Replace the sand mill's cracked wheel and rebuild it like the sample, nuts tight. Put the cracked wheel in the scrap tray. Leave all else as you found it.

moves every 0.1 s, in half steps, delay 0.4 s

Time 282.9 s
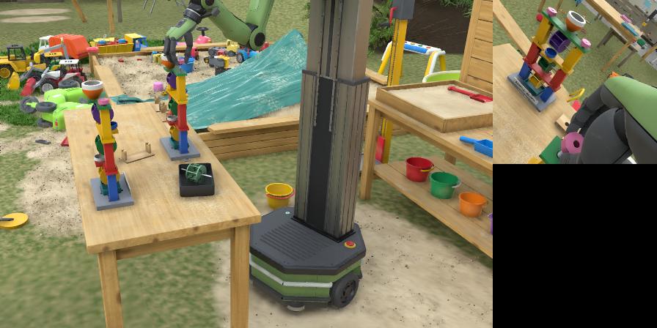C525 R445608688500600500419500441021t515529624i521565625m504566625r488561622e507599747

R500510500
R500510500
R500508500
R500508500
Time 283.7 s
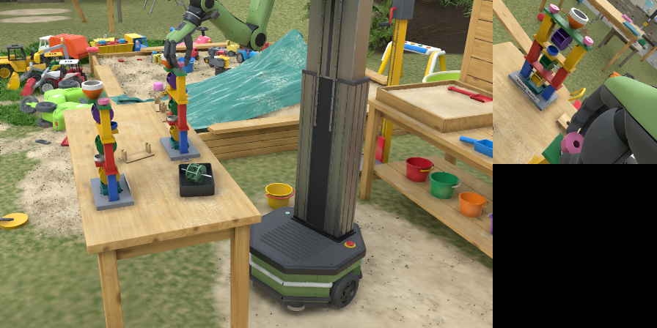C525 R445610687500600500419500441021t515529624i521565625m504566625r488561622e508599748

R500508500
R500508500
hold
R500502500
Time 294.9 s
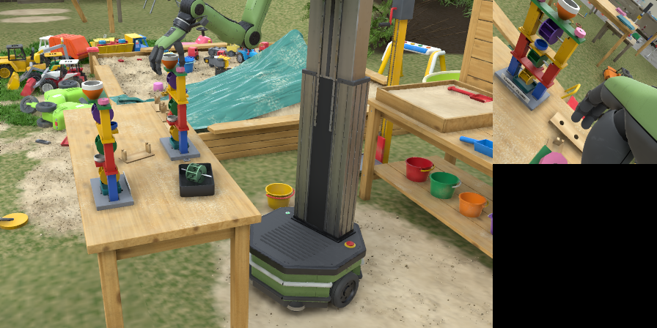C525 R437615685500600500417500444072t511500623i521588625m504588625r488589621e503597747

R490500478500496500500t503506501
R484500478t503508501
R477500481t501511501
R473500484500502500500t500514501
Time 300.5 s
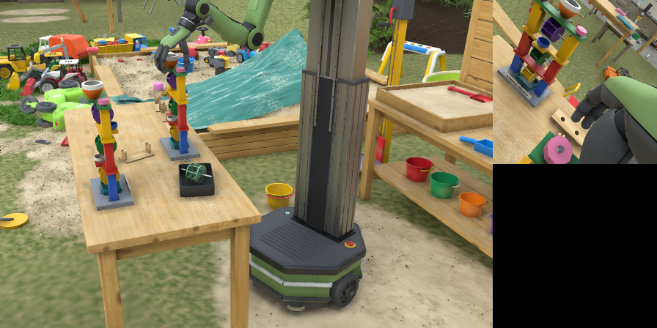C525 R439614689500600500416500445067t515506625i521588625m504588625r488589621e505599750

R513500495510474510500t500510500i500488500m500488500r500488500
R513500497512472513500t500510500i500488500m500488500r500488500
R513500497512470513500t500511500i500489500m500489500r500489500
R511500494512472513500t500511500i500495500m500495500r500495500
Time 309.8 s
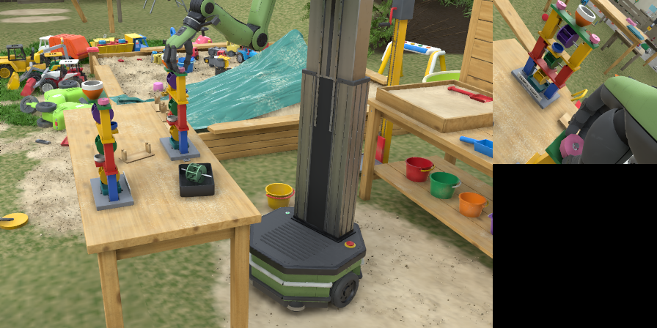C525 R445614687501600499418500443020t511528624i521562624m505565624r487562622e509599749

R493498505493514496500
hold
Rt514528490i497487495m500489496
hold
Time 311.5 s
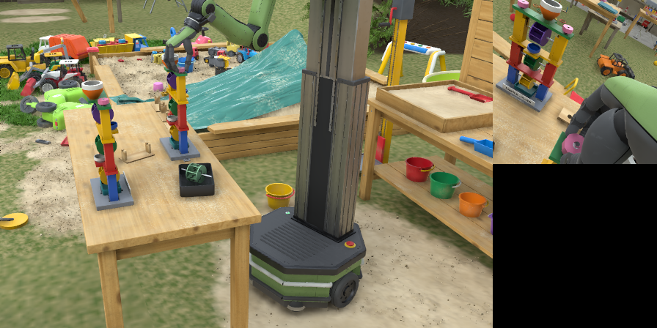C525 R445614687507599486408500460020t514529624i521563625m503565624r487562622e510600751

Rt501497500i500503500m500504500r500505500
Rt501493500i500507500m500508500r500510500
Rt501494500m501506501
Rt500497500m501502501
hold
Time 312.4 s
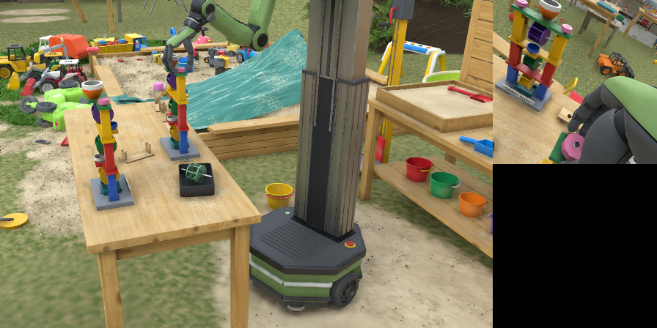C525 R445614687507599486408501461038t515520624i522572625m504574625r487573622e509600751

R496498499509484508500
R500500498513478509500
R503500496516474509500
R503500496516472509500
R503500496516472509500
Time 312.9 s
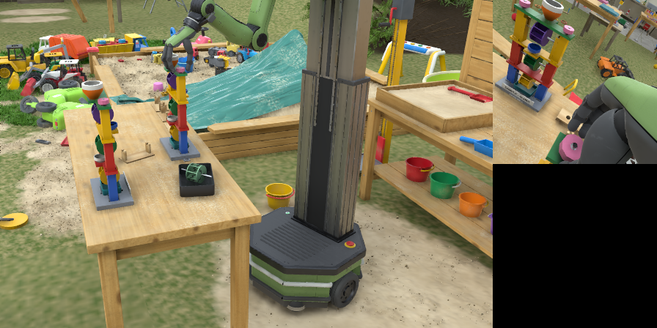C525 R444614688504599489411499455037t515520624i522572625m504573625r487573622e509600751

R503500496513476509500
R503498496511480508500
R502498498507486506500
R500500498504492503500
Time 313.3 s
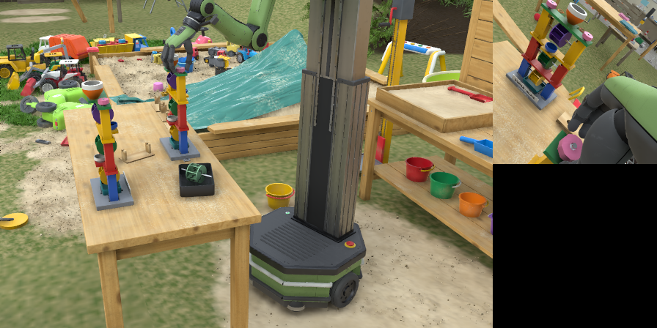C525 R444614688499600501421499439037t515520624i522572625m504573625r487573622e509599749

hold
R500500500
hold
Rt500504500i499496500m500496500r500496500
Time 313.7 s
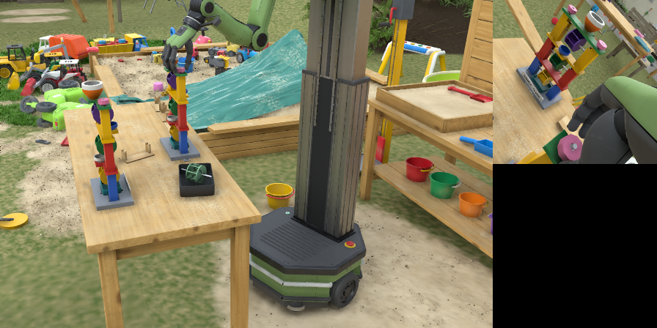C525 R444614687494600506428500431037t515520624i522572625m504573625r487573622e509599748

Rt500512500i499489500m500488500r500488500
Ri500489500
Rt501501500i500501500m500501500r500497500
Rt501510496i500499498m500503498
Rt502522492i499492496m501499497
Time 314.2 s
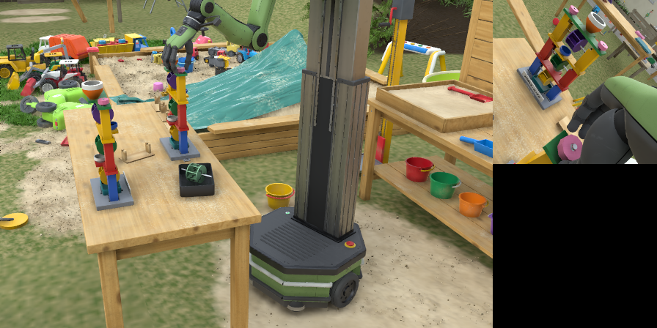C525 R444614687494600506428500430029t515524624i521568625m504568625r487569622e509599748

Rt503528489i499487495m501495497
Rt503526491
Rt503527491i500485496m500494499r500497500
Rm500493499
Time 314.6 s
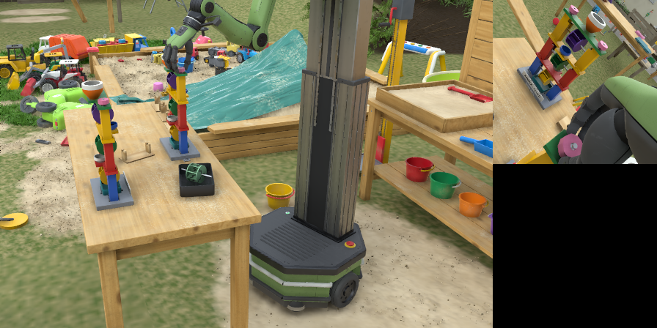C525 R444614688494600506428500430023t515527624i521565624m504566624r487565622e509599748

Rt502528490r500497500
R496500497500502500500i499485495
R496500497496508497500
R494500499491518492500
R494500499488526489500
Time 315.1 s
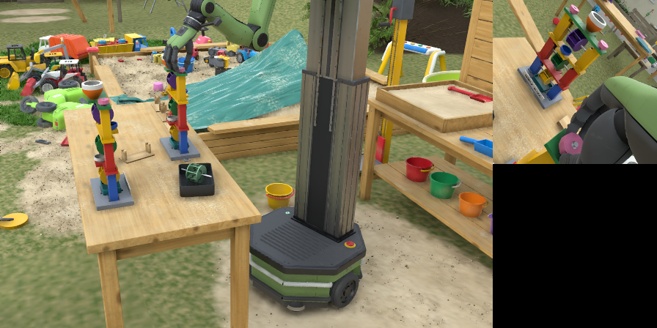C525 R445614688494600506428500430021t516528624i522564625m504564624r487563622e509599748

R494498501484530489500
R493498503482532488500
R493500503482532490500t507528489m500493497
R493500503484528491500
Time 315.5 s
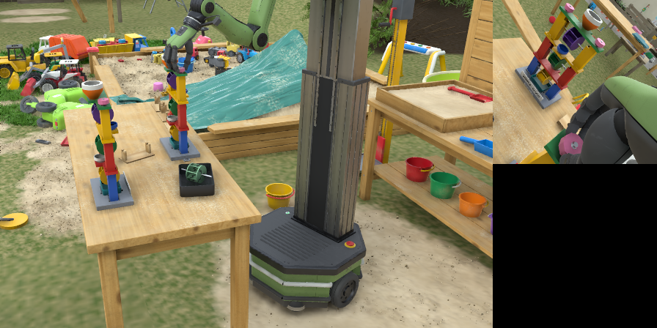C525 R445614688498600503423500437021t514528624i522564625m504564624r487562622e509599749

R493498503485524493500
R493498503491516496500t510528490m500492497
R494498501
Rt513528490
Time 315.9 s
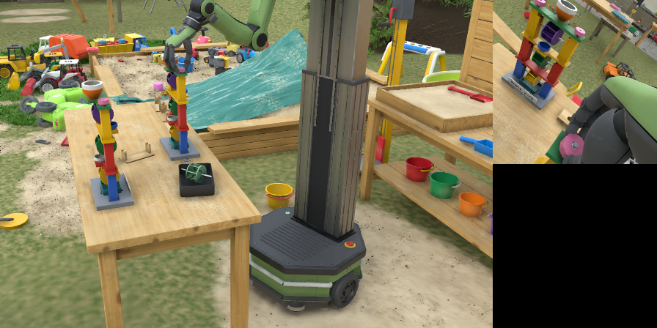C525 R445614688505599490411500454020t511529623i522563625m504565624r487562622e509600751

hold
R498500500500500500500
hold
Rt514528489
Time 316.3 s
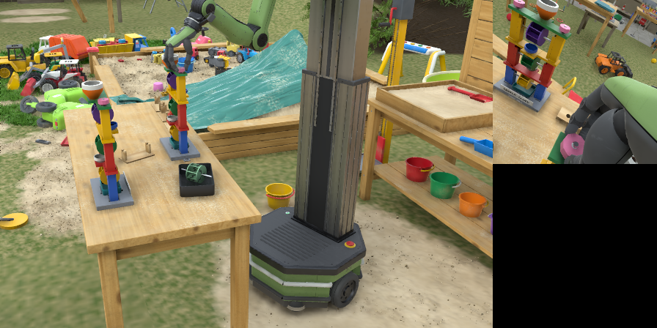C525 R445614688507599485408500462020t510529623i523563625m504565624r487562622e509600752

hold
R500500500500500500500
hold
Rt513527489i497485494m501491497
R498500500
Rt512526490
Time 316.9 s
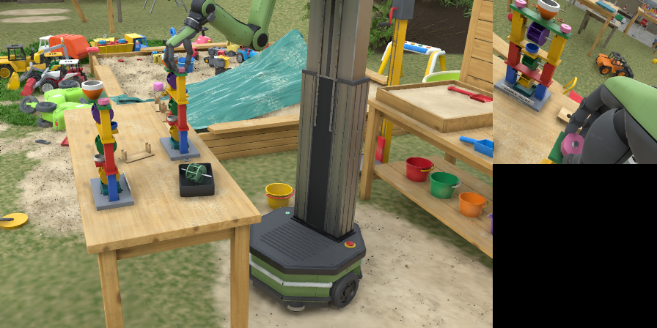C525 R445614688507599485408500461020t512530623i523563625m503565624r487562622e509600752

Rt505513497i499493498m500496499
Rt499500500i501500500m500499500
Rt499499500i501502500m500502500r500502500
Rt500498500i500503500m500503500r500504500
Rt501497500i500504500m500504500r500505500
Rt501493500i500506500m500506500r500510500
Rt502494500i499505500m501504500
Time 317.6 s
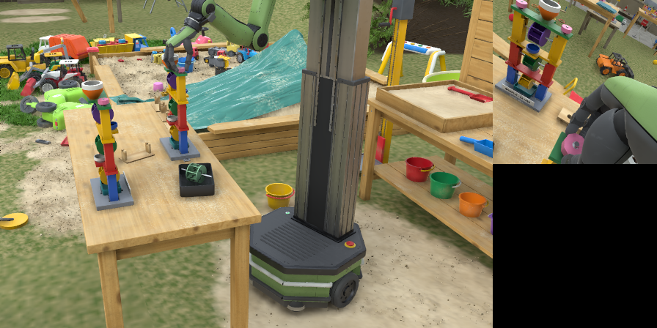C525 R445614687507599485408500461023t512527624i523565625m503566624r487562622e509600752

Rm501502501
hold
Rt501500501
Ri500501500
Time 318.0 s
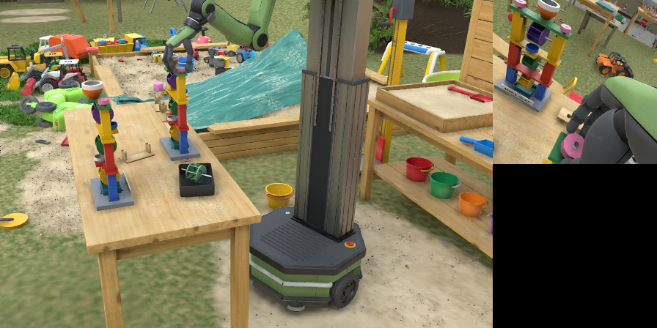C525 R445614687507599485408501461035t513521624i522571625m503573624r487572622e509600752

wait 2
R496484501500502500500t500496500i500504500m500504500r500504500
R492468500500504500500
R483462494500504500500m500504500
R474468489500506500500
R456480485500508498500
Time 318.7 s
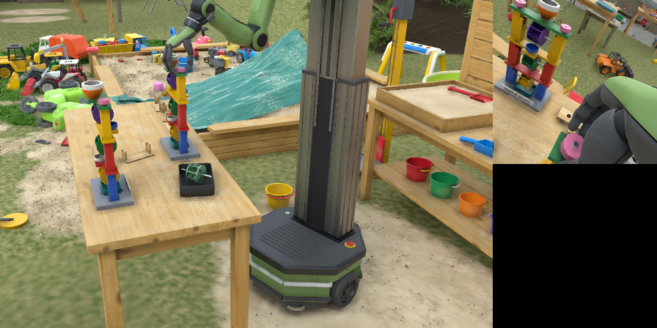C525 R445614688507599485408501461037t515520625i521573625m504573625r487574622e509600751

R440488486500512500500
R420494490502514502500
R408496500504514503500
R406502511505516503500
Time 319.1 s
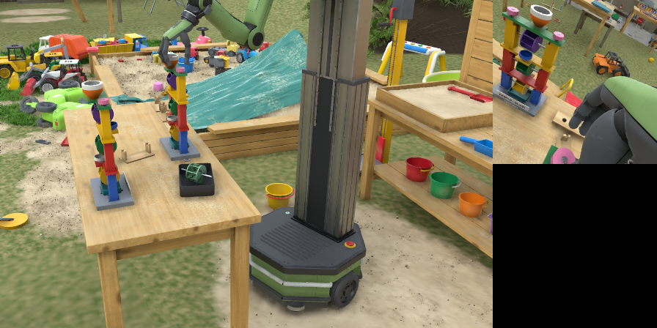C525 R440607686507599485406501465045t515517625i521577625m504577625r487578622e502597747

R410506522505516503500
R411510535507516504500
R409512547509516504500
R411516557509518504500
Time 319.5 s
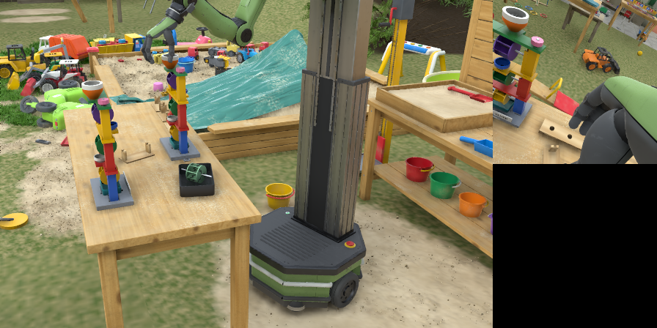C525 R423606685505599486403501474045t515517625i521577625m504578625r487578622e490591745

R413518564510518502500
R418518571510518502500
R421516576510518502500
R425518579508520502500
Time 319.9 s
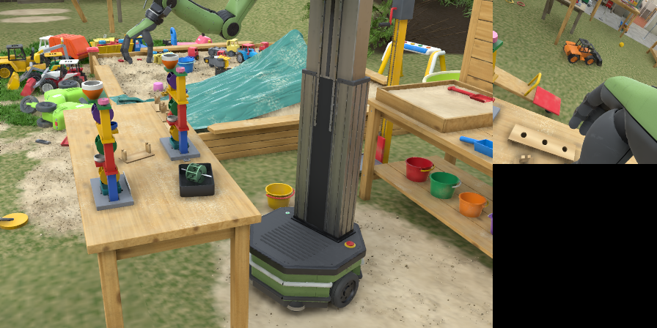C525 R405608692502600491401500485045t515517625i521577625m504578625r487578622e479585747

R428516581506520499500
R431514586506520499500
R435512589506520501500
R440512592504522501500
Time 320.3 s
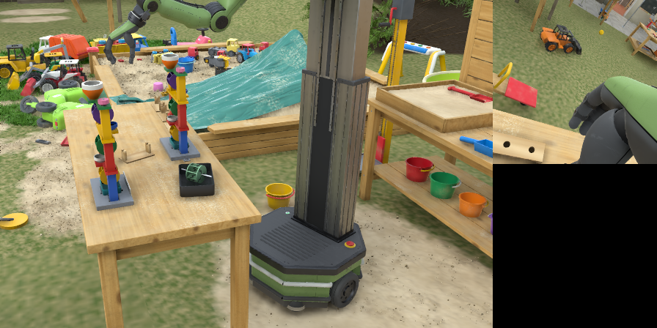C525 R388612707501600498400500498045t515517625i521577625m504578625r487578622e470578751

R444510593502522500500
R451506588500522502500
R460504578500520502500
R471504561498516502500
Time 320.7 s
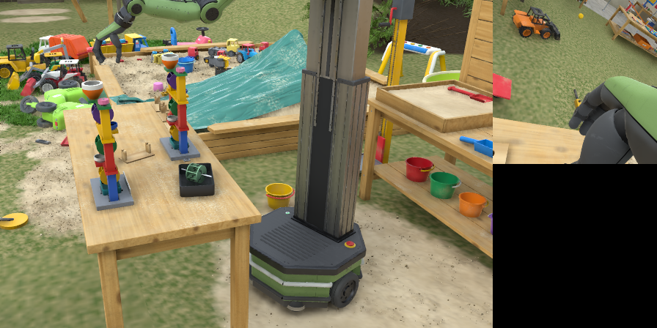C525 R373615725501600501401501513045t515517625i521577625m504578625r487578622e463571755

R479500545498510502500
R491500525500506502500
R498498510
hold
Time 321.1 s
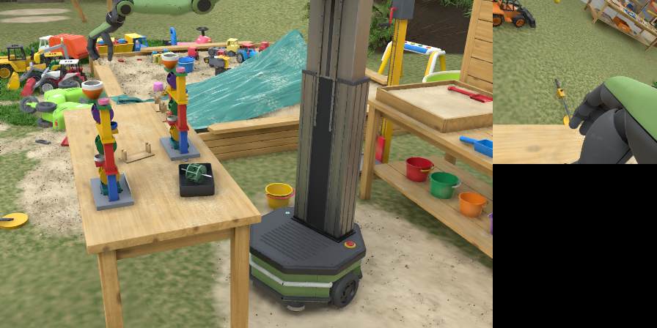C525 R364617742501600501404501528045t515517625i521577625m504578625r487578622e457563758

hold
hold
hold
R500502500
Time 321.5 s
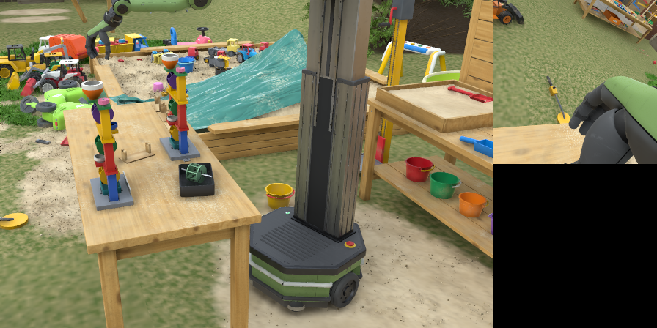C525 R362617746500600500405500532045t515517625i521577625m504578625r487578622e456562758

R500508500e500508500
R500516498e500518500
R500526498e500528500
R500534498e500534500
R500544500e500540500
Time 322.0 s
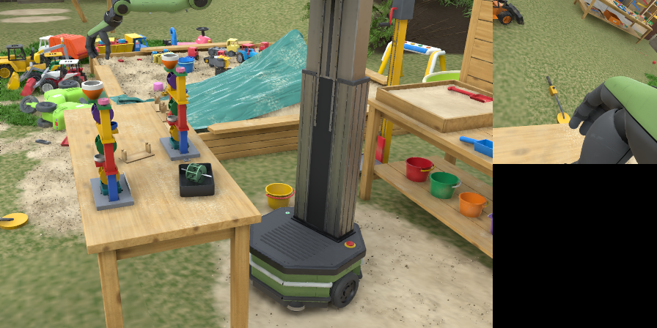C525 R362618746500600500405500531045t515517625i521577625m504578625r487578622e457562758

R500550500e500542498
R500554500e498544498
R500550498e500544498
R500548498e500544498
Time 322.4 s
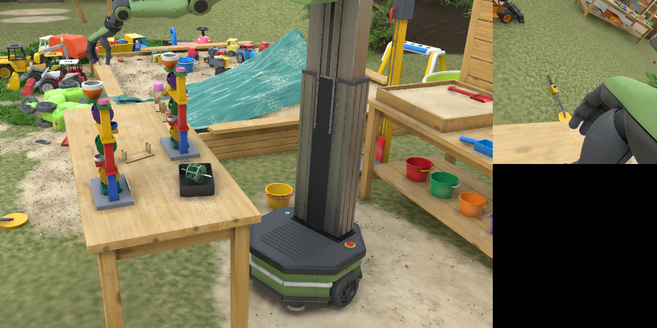C525 R362625746500600500405500531045t515517625i521577625m504578625r487578622e457569758

R500544500e500544500
R500544500e500544500
R500542500e500544500
R500544500e500544500
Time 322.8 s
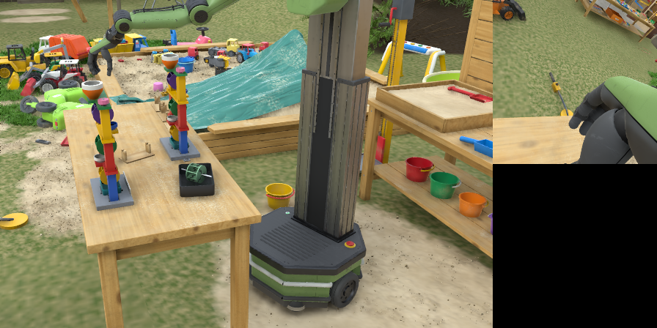C525 R362636746500600500405500531045t515517625i521577625m504578625r487578622e457578758

R500546500e500544500
R500544500e500544500
R500544498e500544500
R500546498e500544500
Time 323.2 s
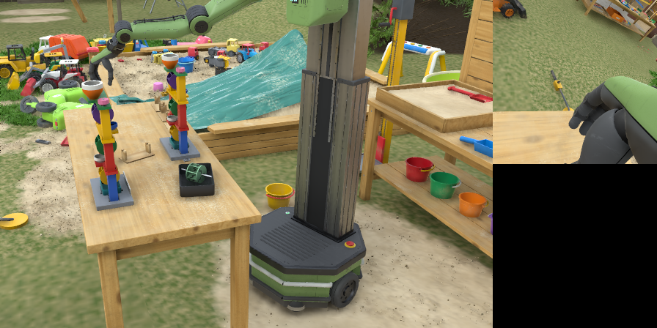C525 R362645746500600500405500531045t515517625i521577625m504578625r487578622e457588758

R500548498e500544498
R500544500e500544500
R500542500e500544500
R500542500e500544500
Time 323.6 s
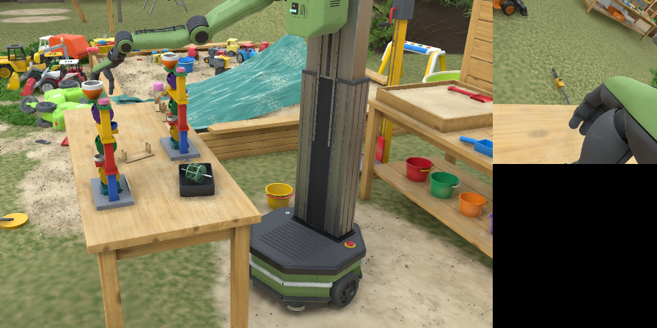C525 R362655746500600500405500531045t515517625i521577625m504578625r487578622e457597758

R500544500e500544500
R500546500e500544500
R500544500e500544500
R500544498e500544500
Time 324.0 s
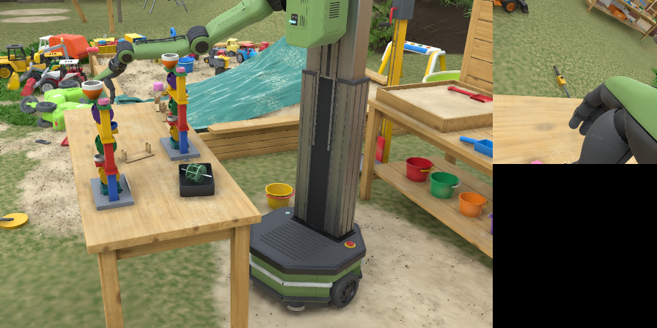C525 R362664746500600500405500531045t515517625i521577625m504578625r487578622e457607758

R500544498e500544500
R500544498e500544500
R500546500e500544500
R500542500e500544500
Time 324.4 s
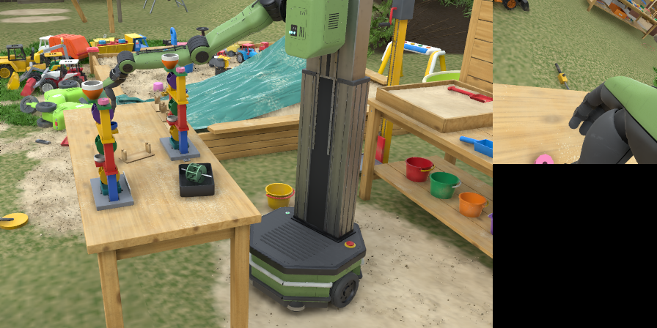C525 R362673746500600500405500531045t515517625i521577625m504578625r487578622e457616758

R500536500e500544502
R500528500e500538502
R500520500e500526500
hold
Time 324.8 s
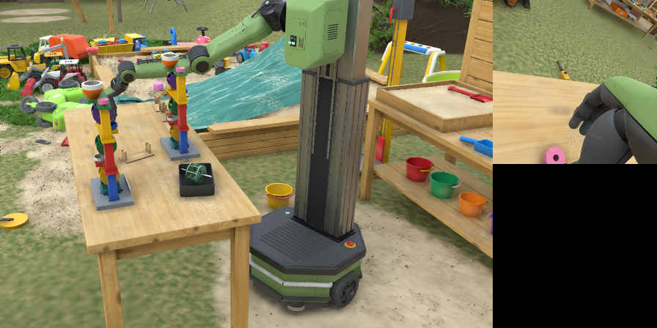C525 R362683746500600500405500531045t515517625i521577625m504578625r487578622e457626758

hold
hold
hold
R500514500500498500500
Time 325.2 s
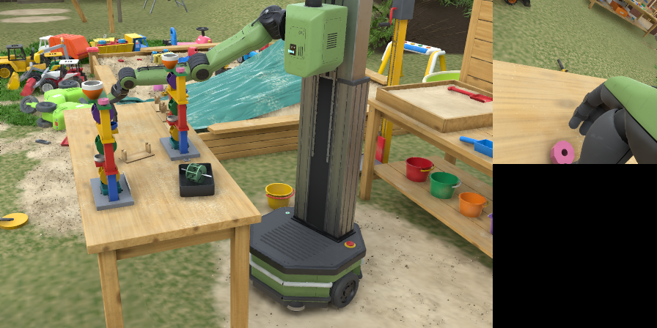C525 R362687746500600500405500531045t515517625i521577625m504578625r487578622e457632758

R498526500500496500500
R498532500500494500500
R498528500500494500500
R500518500
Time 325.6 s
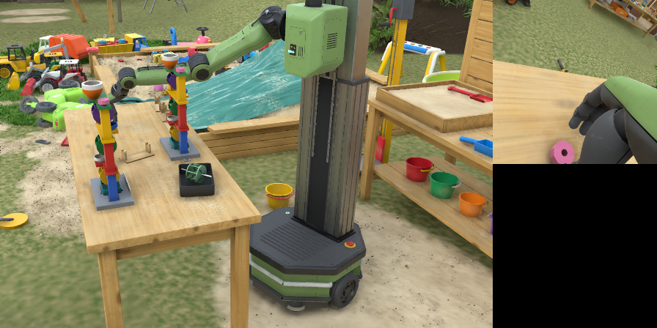C525 R362687746500600500405500531045t515517625i521577625m504578625r487578622e457631758

hold
hold
Rt500506500i500497500m500496500r500496500
Rt500514500i500489500m500488500r500488500
